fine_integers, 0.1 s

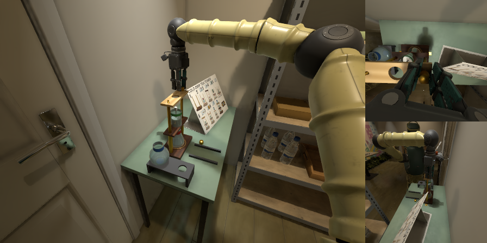R 840 -23 1029, 0 0 -100, 76 -65 0, 25. Head -3 33. Camera 139 -5 1273, 84 -4 -54, -5 -100 0
84025,-2345,102894,28516,13167,-2,2525,-516,5757

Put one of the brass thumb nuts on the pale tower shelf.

84313,-2954,102666,30833,5926,61,133,-511,5757
